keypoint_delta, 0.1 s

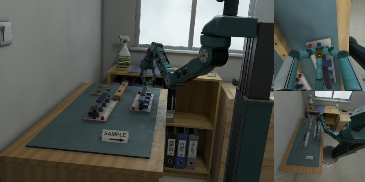R 83 460 1828, 0 100 -1, 65 -1 -76, 22, tips 0 -20 152, 16 9 151, -17 10 152. Base. Camera 1409, 1 27 96, 100 -5 0

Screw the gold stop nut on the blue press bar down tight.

R500498500490501496512501506t500498500i501500500m499501500 B500500500
